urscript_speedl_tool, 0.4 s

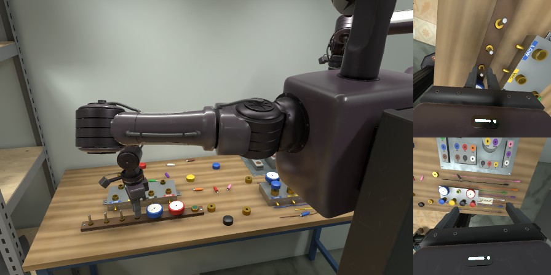R 473 329 1027, 0 100 0, 93 0 38, 110. L -231 629 760, 0 100 0, -45 0 89, 21. Base. Camera 673, 0 42 91, 100 -1 0

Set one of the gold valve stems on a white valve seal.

speedl(in_tool([0.000, 0.000, 0.000, 0.00, 0.00, 0.00]), a=5) # right
rq_move(0) # right
speedl(in_tool([0.000, 0.000, 0.000, 0.00, 0.00, 0.00]), a=5) # left
rq_move(255) # left
set_base([0.000, 0.000, 0.000])
